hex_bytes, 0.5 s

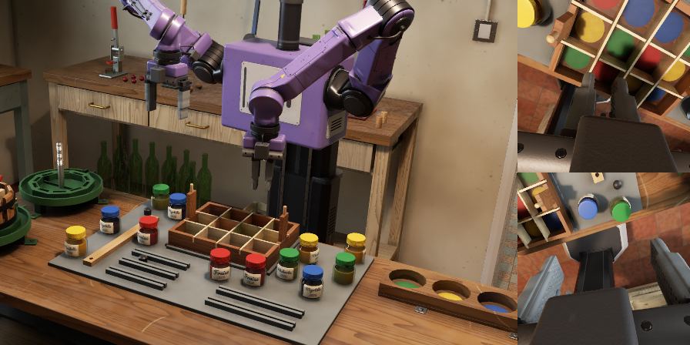R -207 484 1648, 0 100 0, -84 0 55, 94. L 41 608 1485, 0 100 0, -99 0 15, 20. Base. Camera 789, 2 36 93, 100 -6 0

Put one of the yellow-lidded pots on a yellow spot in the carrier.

8057FF7F6800800800000800800800800800800C9E7FE800A53
